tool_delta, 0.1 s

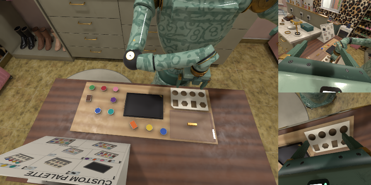R 248 594 382, 1 100 1, 99 -1 -11, 110. L 462 288 341, -86 22 -47, -48 2 88, 110. Base. Camera 1484, -2 86 50, 100 2 0

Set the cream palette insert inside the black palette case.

R498504513501499499460 L500500500 B500500500
